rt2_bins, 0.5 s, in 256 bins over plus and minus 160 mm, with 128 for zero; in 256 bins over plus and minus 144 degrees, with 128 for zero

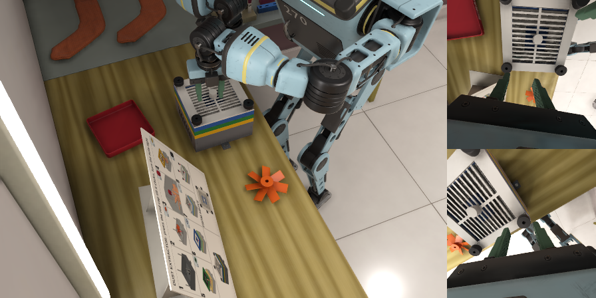R 327 -106 174, 0 0 -100, -63 -77 0, 48. L 490 -3 224, 0 -1 -100, -87 49 0, 47. Base. Camera 1068 720 1240, -39 -44 -81, -76 65 0

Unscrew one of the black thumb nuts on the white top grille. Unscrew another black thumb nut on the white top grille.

0 128 128 128 128 128 128 142 149 124 104 128 128 81 145 128 128 128
